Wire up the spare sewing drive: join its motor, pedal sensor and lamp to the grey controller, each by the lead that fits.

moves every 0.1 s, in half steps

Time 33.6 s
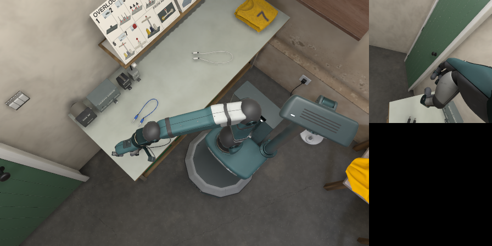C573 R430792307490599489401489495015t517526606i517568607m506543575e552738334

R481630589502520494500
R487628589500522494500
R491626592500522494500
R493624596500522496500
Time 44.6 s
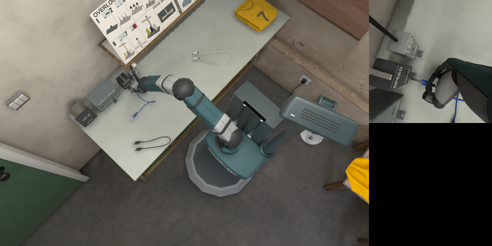C573 R414886423423563493555571543003t518533607i518557608m506545563e492773373

R496502506
R491504509
R489502511
R489500511500498500500
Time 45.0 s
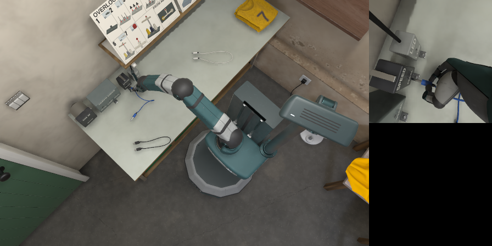C573 R413887425423564493555571543003t518533607i518557608m506545564e491774374

R489500511
R489500509500500500500
R489500509
R491500507
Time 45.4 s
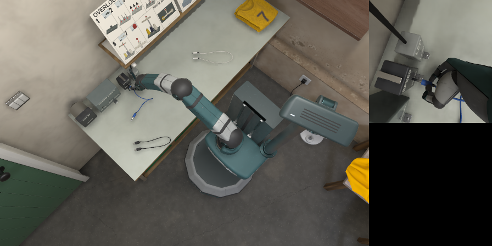C573 R410887427423564493555571544003t518533607i518557608m506545564e490777375

R493498508
R496500506
R496500504
hold
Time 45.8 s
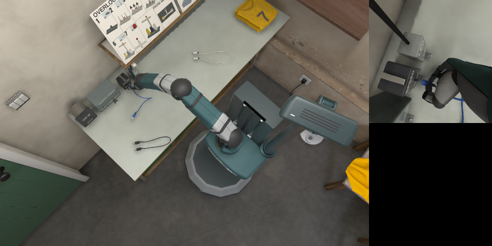C573 R409887428423564493555571544003t518533607i518557608m506545564e490778376

hold
hold
R500502502t500504498
R498504502t500507497i502492495
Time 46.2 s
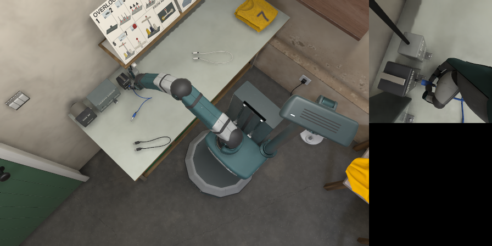C573 R409887429423564493555571544003t517533607i518557608m506545564e490778376

Rt500508496i502491494
Ri502490494
R496500504t501510495i502488493m500500499
R491500507t501508496i502490494
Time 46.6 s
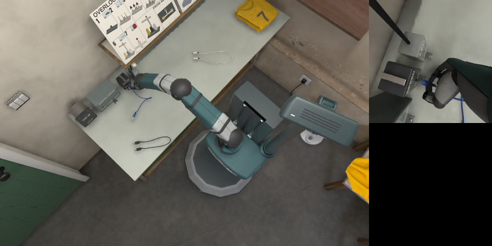C573 R409887429423564493555571544003t517533607i519557608m506545563e490779376

R485500513t501510495i502488493
R481500517t502512494i503487492
R483500515t502514493i501485491
R483500517t504515492i501484489
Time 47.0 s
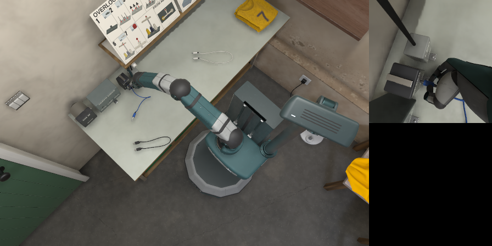C573 R406887431423564493555571544002t514534606i518557608m506545563e488781377

R483500517500502500500t505517491i504482488
R483500519t506517491i504482487
R483502517t506518490i504482489
R487500513
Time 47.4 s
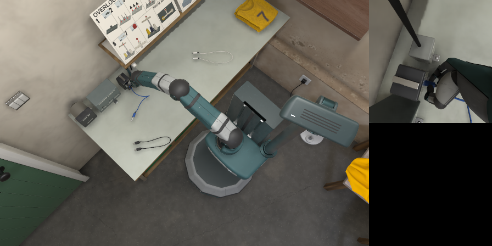C573 R404887433423564493555571543002t514534606i518557608m506545563e487784378

hold
hold
R498500504t506516491i504484489
R500500500t506513494i503487492
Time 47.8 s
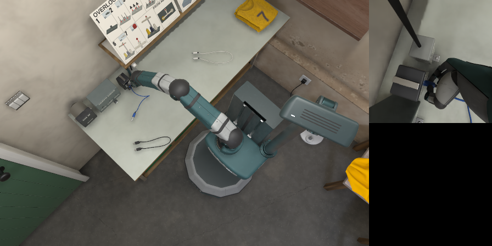C573 R404887433423564493555571543002t514534606i518557609m506545563e487784378

R502500498t505510495i502490494
R504500498t504508496i502491495
R504500496t504507496i502493495
R504500496t503506497i501493496
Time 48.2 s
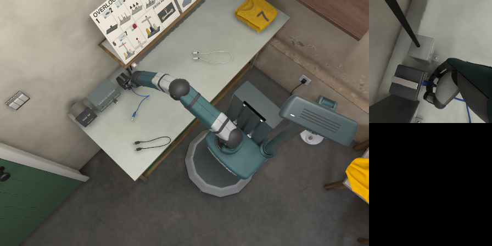C573 R404887433423564493555571543002t516534607i519557609m506545563e488783378

Ri501494496
R504500498t502505497
Ri501495497
hold
Rt501503498i501496498
Rt500501499i500499499
R504500498500500500500t500499500i500501500
